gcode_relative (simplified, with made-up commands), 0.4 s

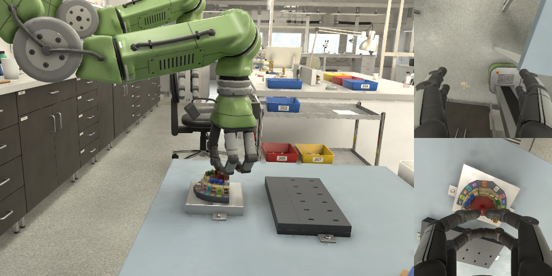R 520 -110 57, 0 0 -100, -26 97 0, 7, tips 18 -12 131, 18 11 131, -18 6 130, -18 -5 130. L 453 332 157, 0 0 -100, 0 -100 0, 126, tips 18 74 147, 18 -74 147, -18 -74 147, -18 74 147. Base. Camera 413 -821 298, 8 97 -24, 100 -8 2

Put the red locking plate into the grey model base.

T1 G91 G1 X-0.2 Y-0.1 Z-2.7 A0.0 B0.0 C0.0 S0.0
T1 M100 (thumb) 0.0 -5.1 3.5
T1 M100 (index) 0.0 8.5 5.4
T1 M100 (middle) 0.0 7.5 4.5
T1 M100 (ring) 0.0 -7.6 5.1
